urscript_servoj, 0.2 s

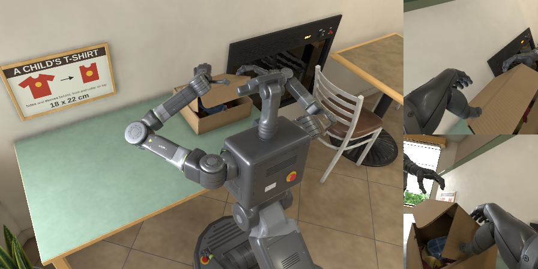R joints 36 57 -10 92 139 -54 -44, 529 -271 180, 19 84 -51, 57 33 75, 69, tips 15 5 124, 21 89 125, 4 89 125, -13 90 122, -27 90 109. L joints 94 29 -55 122 50 -75 58, 486 -28 294, 36 -40 -84, -75 42 -52, 64, tips 15 -8 125, 21 -86 126, 4 -87 126, -13 -87 122, -28 -89 109. Torso joints 189. Base. Camera -514 648 1157, 59 -39 -71, -51 -86 4
servoj([0.6230, 0.9931, -0.1821, 1.6030, 2.4216, -0.9407, -0.7605]) # right
rq_move(72) # right
set_thumb([0.015, 0.005, 0.124]) # right
set_index([0.021, 0.089, 0.125]) # right
set_middle([0.004, 0.089, 0.125]) # right
set_ring([-0.013, 0.090, 0.122]) # right
set_little([-0.027, 0.090, 0.109]) # right
servoj([1.6409, 0.5050, -0.9569, 2.1217, 0.8764, -1.3148, 1.0189]) # left
rq_move(86) # left
set_thumb([0.015, -0.008, 0.125]) # left
set_index([0.021, -0.086, 0.126]) # left
set_middle([0.004, -0.087, 0.126]) # left
set_ring([-0.013, -0.087, 0.122]) # left
set_little([-0.028, -0.089, 0.109]) # left
set_torso([0.189])
set_base([0.000, 0.000, 0.0000])

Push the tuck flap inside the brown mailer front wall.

rq_move(71) # right
set_thumb([0.016, 0.006, 0.124]) # right
set_little([-0.028, 0.090, 0.109]) # right
servoj([1.7015, 0.3706, -1.0265, 2.0865, 0.8093, -1.4415, 1.0980]) # left
rq_move(85) # left
set_thumb([0.015, -0.007, 0.125]) # left
set_middle([0.004, -0.086, 0.125]) # left
set_base([0.000, 0.000, -0.0003])
